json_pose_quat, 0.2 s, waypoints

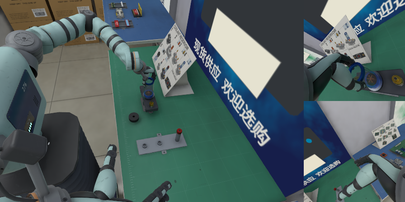R 363 -304 528, 44 75 -48, 71 -63 -33, 81, tips 13 -10 103, 18 89 104, 3 90 105. L 508 280 170, 0 1 -100, -80 -60 -1, 47, tips 12 -8 105, 20 -68 106, 5 -68 105. Base. Camera 352 -412 801, 17 65 -74, 98 -22 3
{"right": {"position": [0.363, -0.304, 0.528], "rotation": [0.333, -0.816, -0.275, -0.385], "gripper": 0.081, "thumb": [0.013, -0.010, 0.103], "index": [0.018, 0.089, 0.104], "middle": [0.003, 0.090, 0.105]}, "left": {"position": [0.508, 0.280, 0.170], "rotation": [0.005, -0.894, 0.449, 0.001], "gripper": 0.047, "thumb": [0.012, -0.008, 0.105], "index": [0.020, -0.068, 0.106], "middle": [0.005, -0.068, 0.105]}, "base": [0.000, 0.000, 0.000]}

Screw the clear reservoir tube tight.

{"right": {"rotation": [0.333, -0.816, -0.275, -0.384]}, "left": {"position": [0.508, 0.281, 0.169], "rotation": [0.001, -0.807, 0.590, 0.003], "gripper": 0.032, "thumb": [0.014, -0.026, 0.103], "index": [0.019, -0.061, 0.105], "middle": [0.005, -0.060, 0.104]}}
